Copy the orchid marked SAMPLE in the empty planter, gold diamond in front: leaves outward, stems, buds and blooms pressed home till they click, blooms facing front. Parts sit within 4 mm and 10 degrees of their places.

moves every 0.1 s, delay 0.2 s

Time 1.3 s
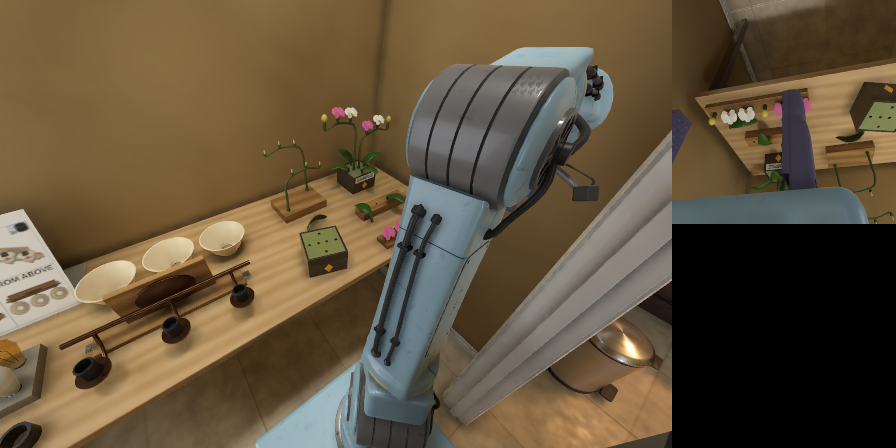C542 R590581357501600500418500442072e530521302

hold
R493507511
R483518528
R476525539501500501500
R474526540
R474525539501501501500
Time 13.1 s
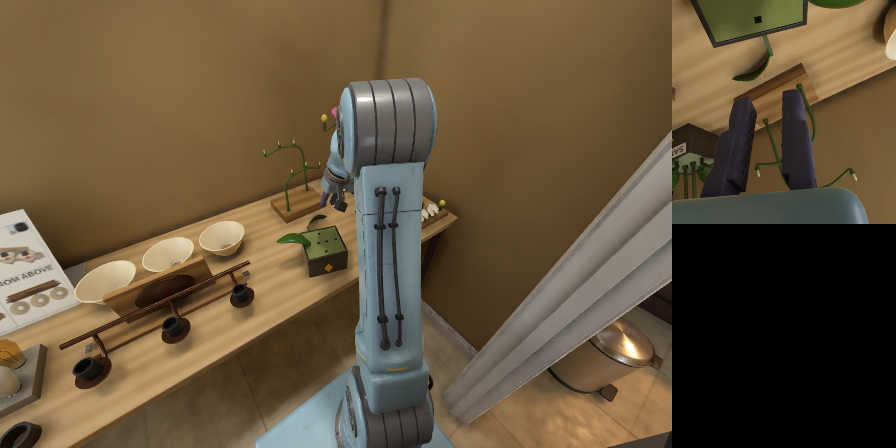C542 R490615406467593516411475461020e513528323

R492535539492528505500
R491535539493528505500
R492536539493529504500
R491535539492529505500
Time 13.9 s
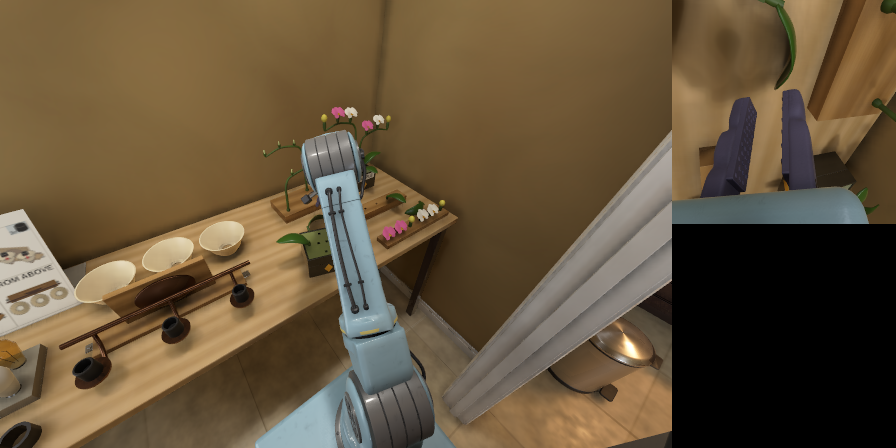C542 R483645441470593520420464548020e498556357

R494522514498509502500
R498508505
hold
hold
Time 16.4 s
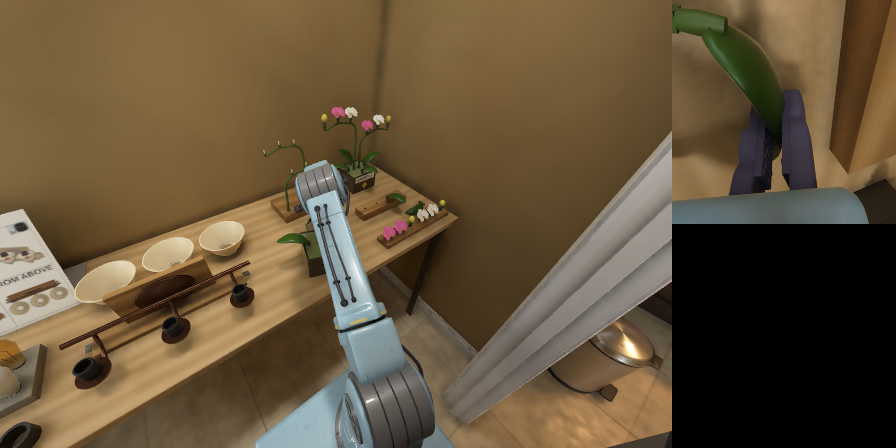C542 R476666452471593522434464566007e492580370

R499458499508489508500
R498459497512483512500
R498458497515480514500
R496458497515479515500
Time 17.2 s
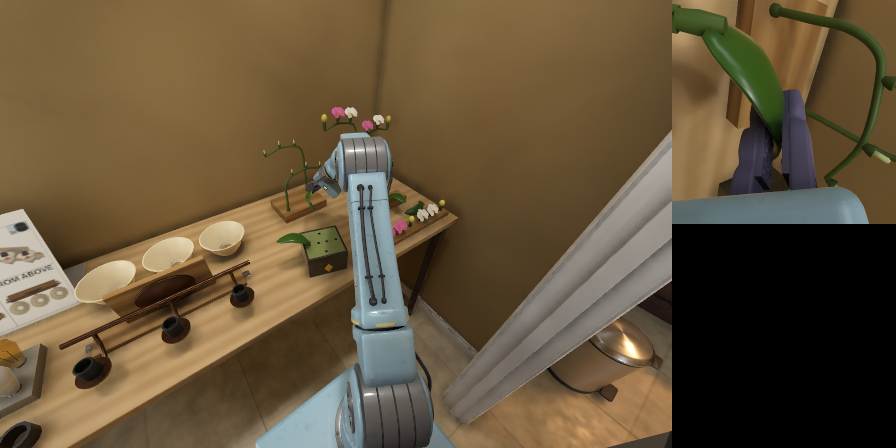C542 R475630450434570527432429518007e513560363

R502475480512478518500
R504486471509479519500
R505496465506479520500
R506504463504478521500
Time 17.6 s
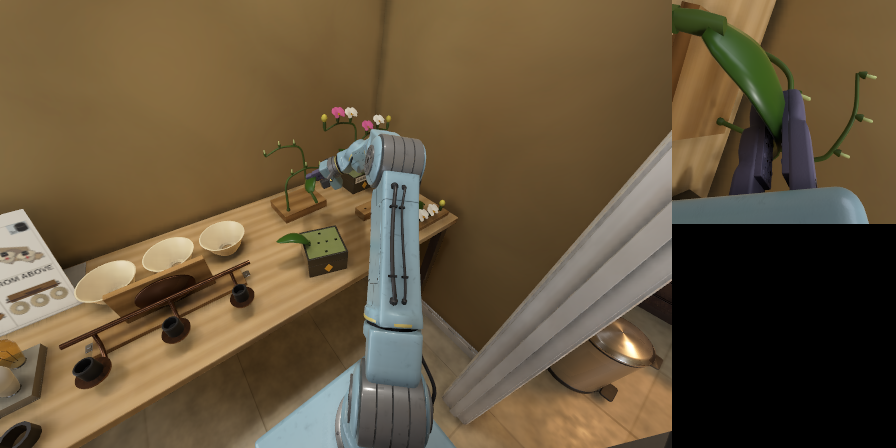C542 R475617443412545514453414483007e528559362

R507514465502477522500
R507521468501478521500
R506527474500482518500
R504528481500486513500
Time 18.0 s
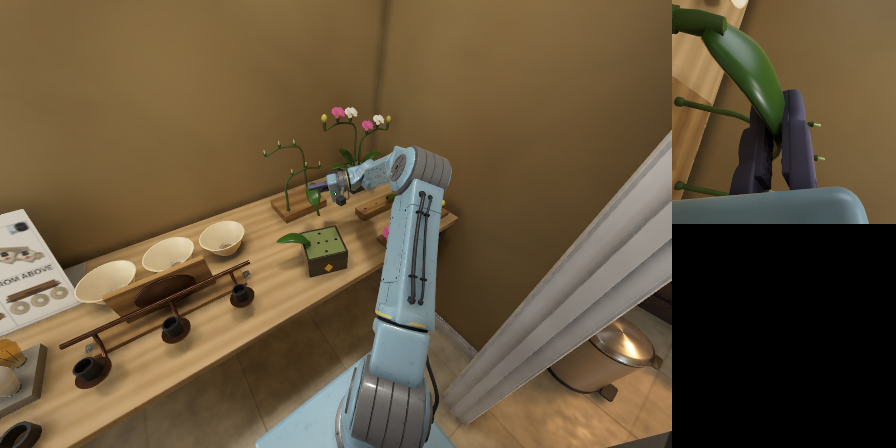C542 R478620428402516485490406468007e542568365

R502519490500492507500
hold
hold
hold
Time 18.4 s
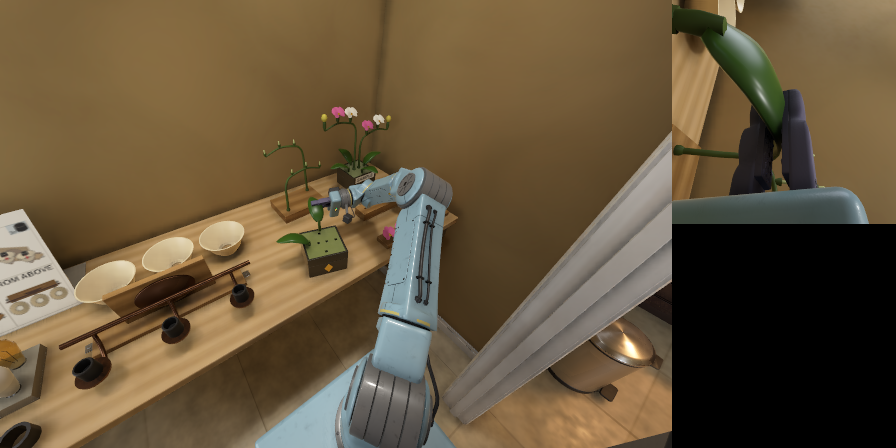C542 R479629421405500469511406467007e549584371

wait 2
R501505499502501501500
R501508498504502502500
R500508501
R500506504501501501500
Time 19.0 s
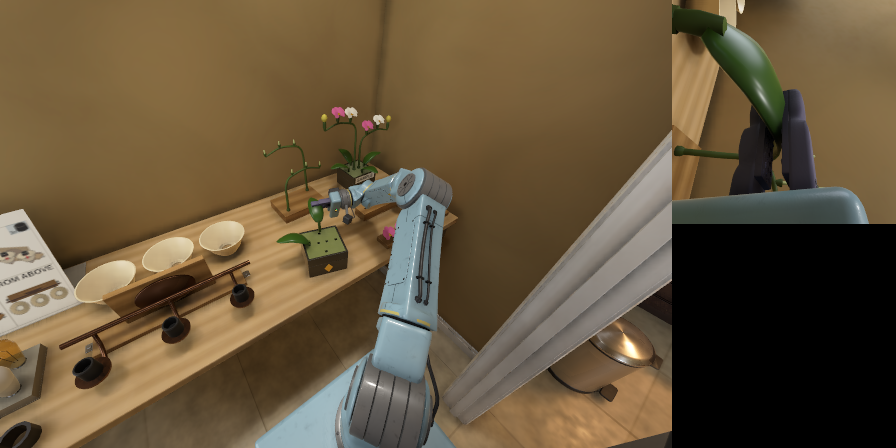C542 R480630421405500470511407466007e550584371

R500505503
R500504501
R500503500
R500504499
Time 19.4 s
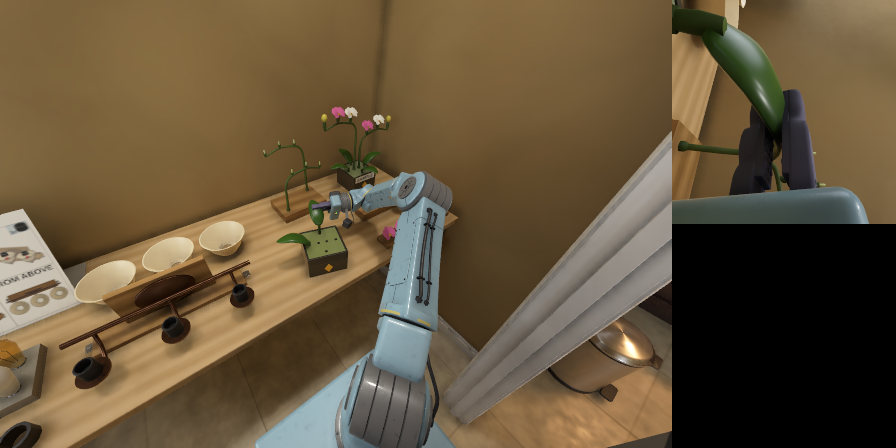C542 R480633422404499471512408464007e550587372

hold
hold
hold
R500511500
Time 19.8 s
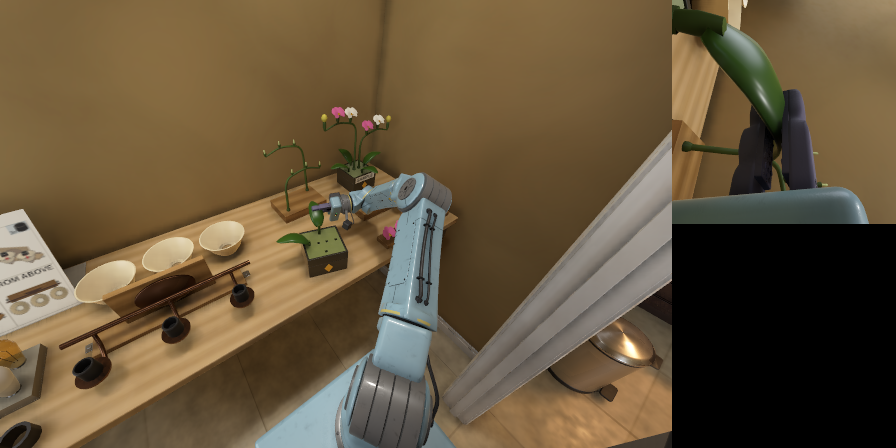C542 R480634422404499471512408463007e551588372

R500520500
R500516500
hold
hold
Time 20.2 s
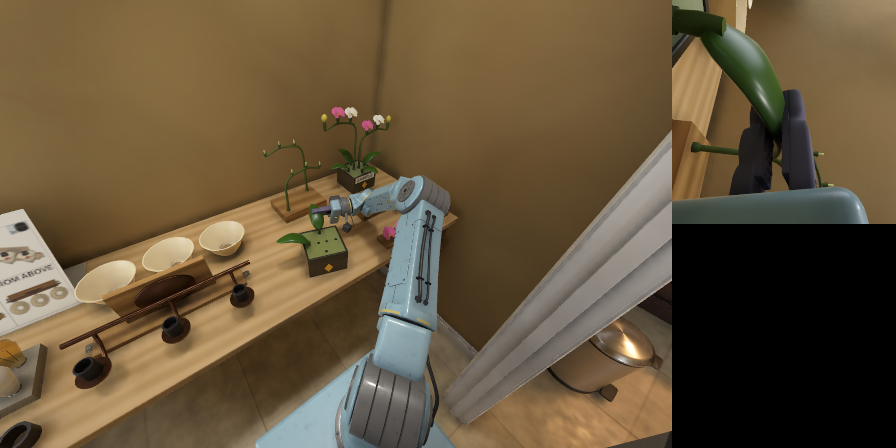C542 R480638422404499471512408464007e551591373

R500501499500500500513
hold
hold
hold
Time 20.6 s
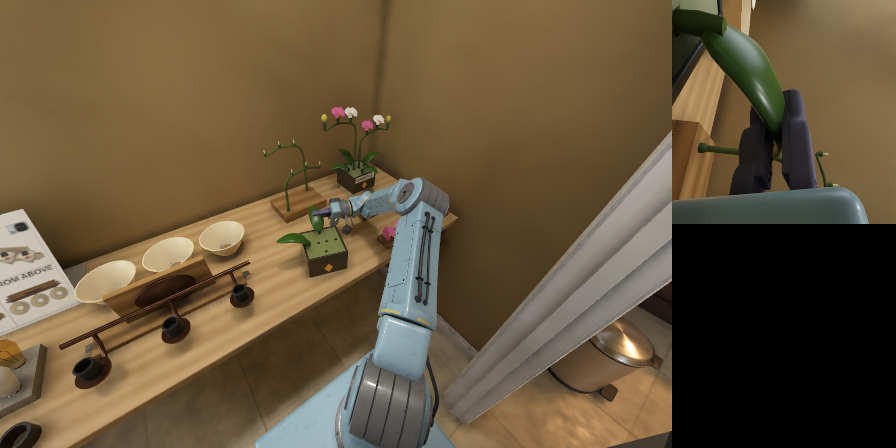C542 R480640422404499471512408463008e551592374

hold
R501498500
R505498501
R519499506
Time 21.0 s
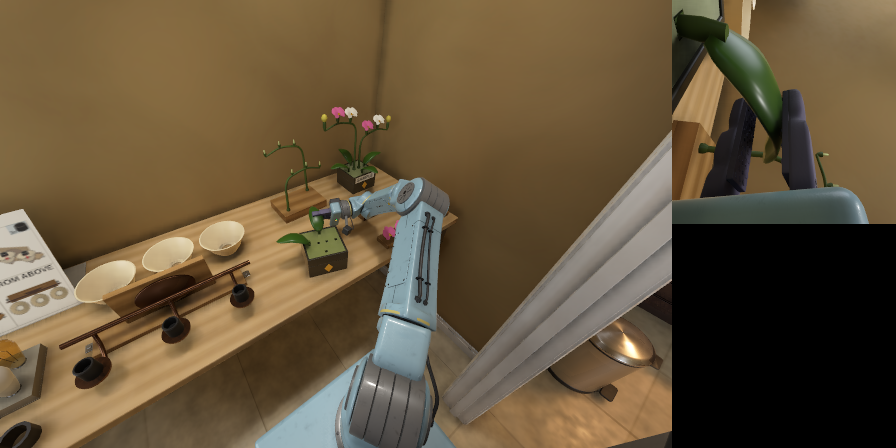C542 R480640421404499471512408463020e551592374

R534500511500500499500
R542499517504502493500
R542498521510505487533e507488494
R544497524513507481500
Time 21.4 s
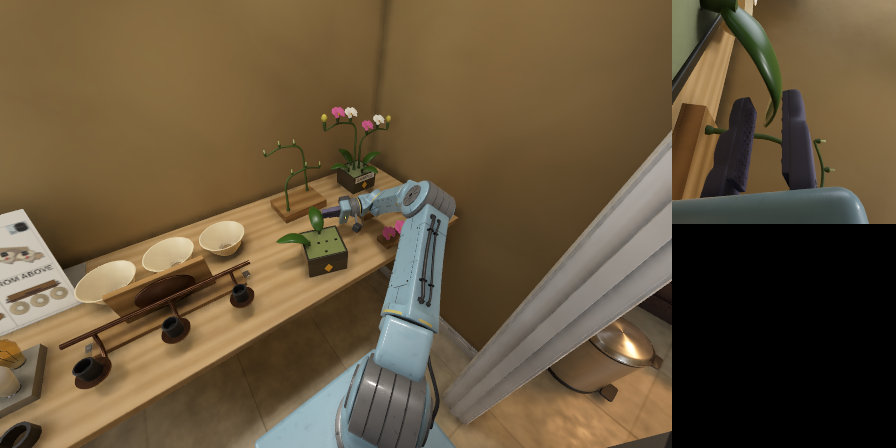C542 R490639425404501472510408463020e554593373

R544500527515508476500
R545502529515508473500
R546504529514508473500
R547505529513509472500
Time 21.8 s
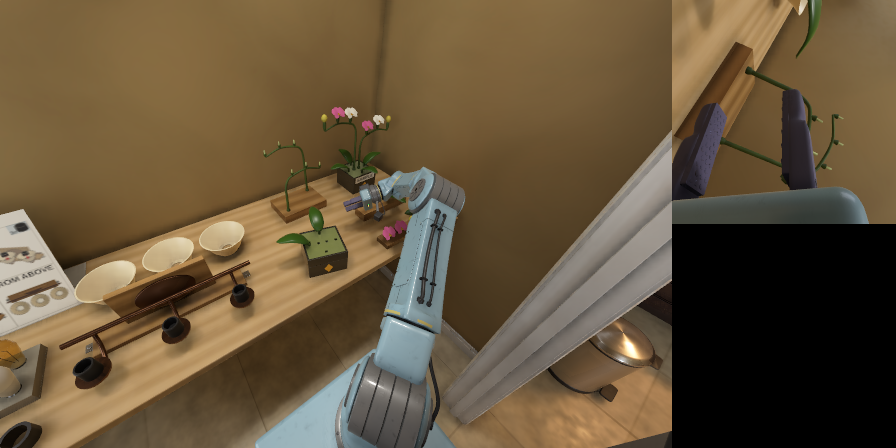C542 R509639436407535486478419445050e557586370

R548505530513509472500
R547504530513509473500
R548504529513509472500
R548503529512508472500
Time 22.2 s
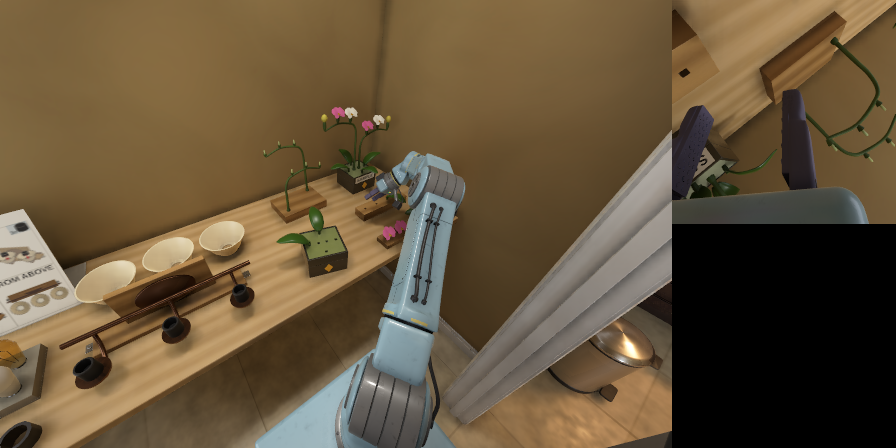C542 R531641449429570507442448437053e554580368

R548504529511508472500
R539511527508508476500
R526515522505506482500
R512512514503503490500
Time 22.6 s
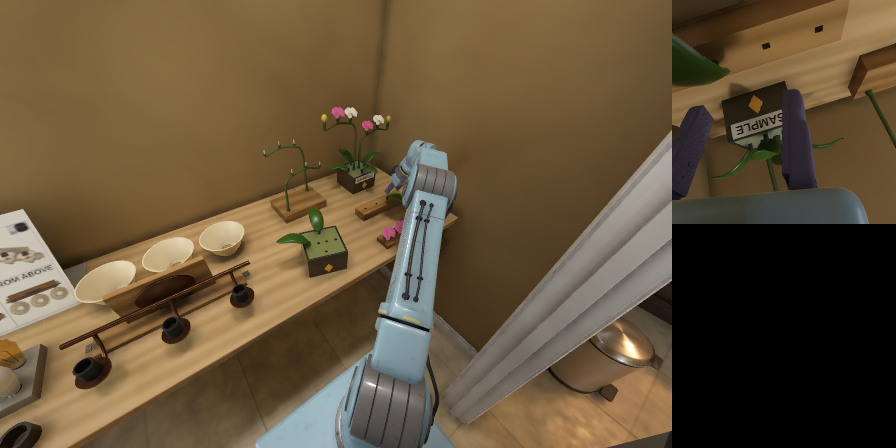C542 R551642461465589528421487440053e550579369

R504506505
hold
hold
hold
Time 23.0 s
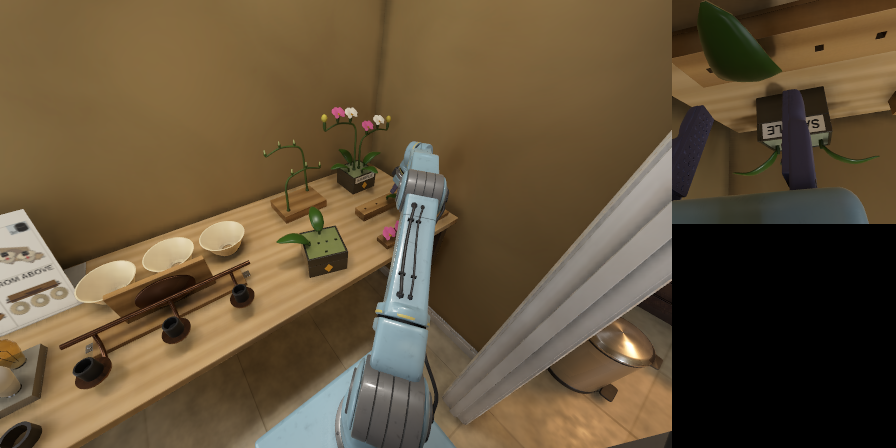C542 R556646466477592532418499443053e548583372

hold
R497510503
R494520506499501500500
R493524508
R495520507
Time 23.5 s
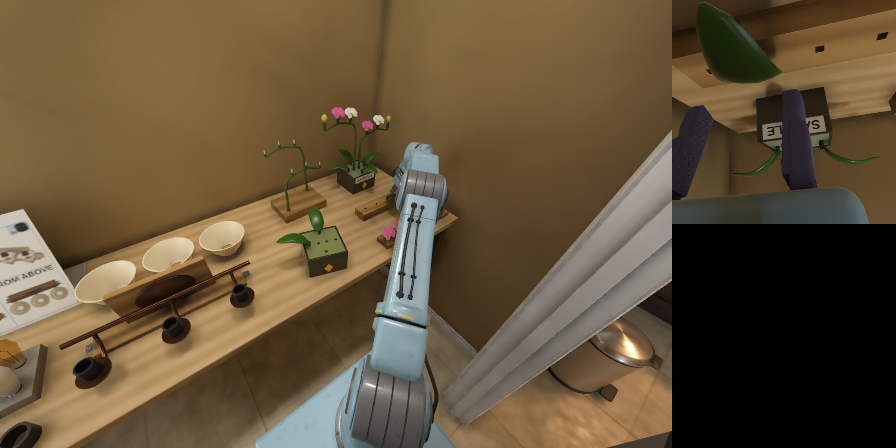C542 R556647467477592532418500443053e548584372

R499513505
R501507504
hold
hold
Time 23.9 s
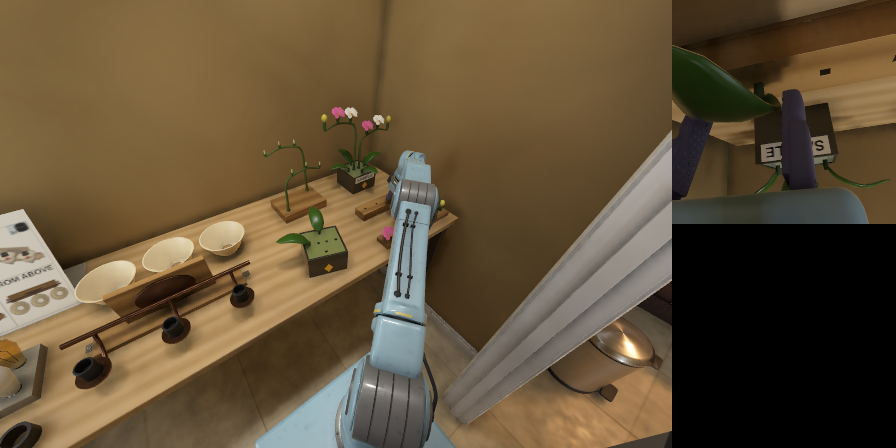C542 R554656469478592531417499444053e547593375

hold
R500500500500500500484
hold
hold
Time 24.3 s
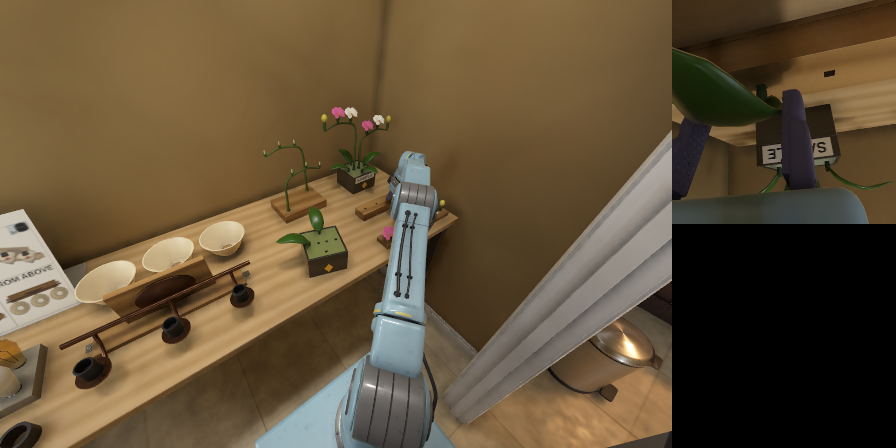C542 R554656470478592531417499444053e547594376

hold
hold
hold
R500500500500500500490
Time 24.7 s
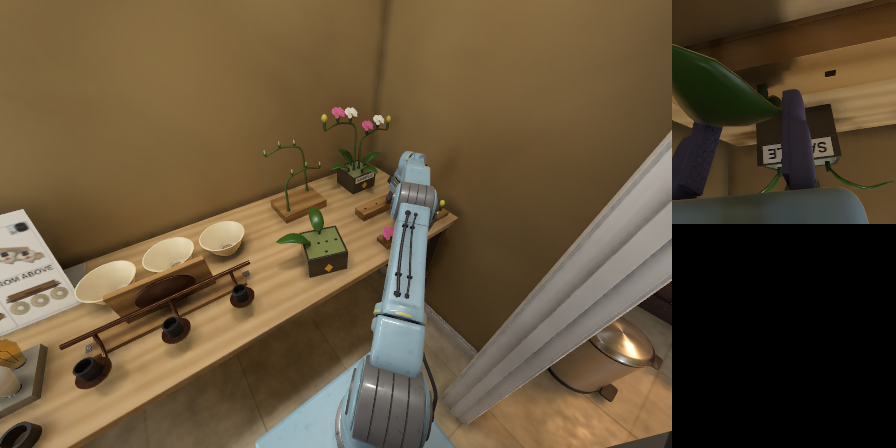C542 R554656470478592532417499444044e547594376

hold
hold
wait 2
R500486500
R500472499
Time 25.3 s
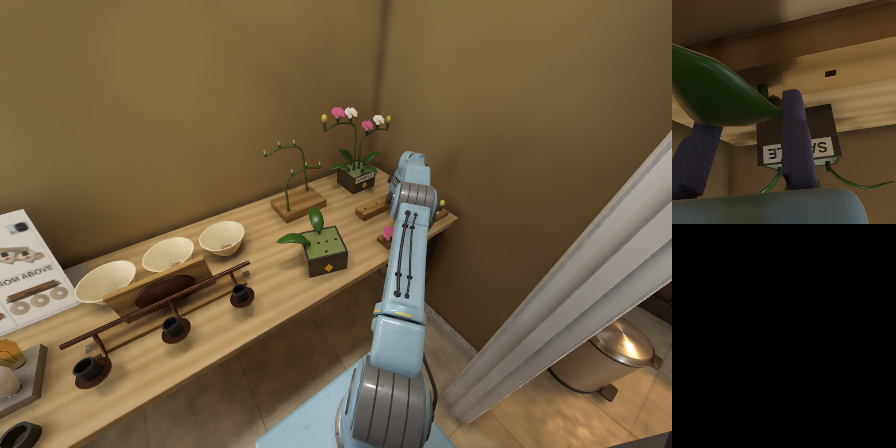C542 R554656470478592532417499444044e547594376

R497463494
R492463489500501500500
R486468481499502500500
R482477476499503499500
